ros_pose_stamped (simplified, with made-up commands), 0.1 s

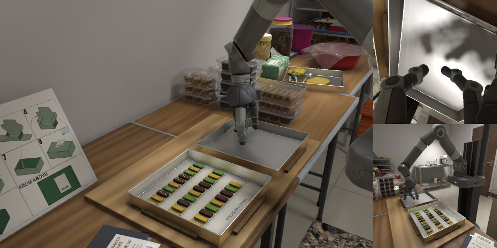R 536 3 59, -25 17 -95, 45 -85 -27, 26, tips 0 -26 176, 30 127 155, 0 24 178, -30 125 157. Camera -60 897 608, 63 -65 -43, -72 -69 -1
pose: {position: {x: 0.5357, y: 0.0030, z: 0.0594}, orientation: {x: -0.957, y: -0.245, z: 0.101, w: 0.114}}
gripper: {position: 0.0262}
thumb: {thumb_x: 0.0000, thumb_y: -0.0258, thumb_z: 0.1760}
index: {index_x: 0.0303, index_y: 0.1265, index_z: 0.1550}
middle: {middle_x: 0.0000, middle_y: 0.0237, middle_z: 0.1779}
ring: {ring_x: -0.0303, ring_y: 0.1247, ring_z: 0.1569}

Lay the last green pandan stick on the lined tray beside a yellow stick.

pose: {position: {x: 0.5290, y: 0.0268, z: 0.0589}, orientation: {x: -0.957, y: -0.246, z: 0.102, w: 0.116}}
thumb: {thumb_x: 0.0000, thumb_y: -0.0256, thumb_z: 0.1761}
index: {index_x: 0.0303, index_y: 0.1250, index_z: 0.1565}
middle: {middle_x: 0.0000, middle_y: 0.0233, middle_z: 0.1782}
ring: {ring_x: -0.0303, ring_y: 0.1250, ring_z: 0.1566}
